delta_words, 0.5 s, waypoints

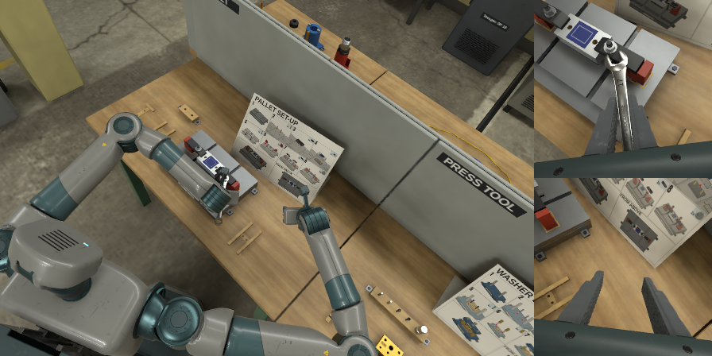R 208 1056 489, -4 85 53, 100 0 8, 60. L -54 1119 567, 2 87 49, 100 1 -5, 17. Base. Camera 1239, 9 86 50, 99 -10 0

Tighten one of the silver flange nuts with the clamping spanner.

R right 0 L down 1 away 10 tipaway 1 ccw 1 close 17 B500500500
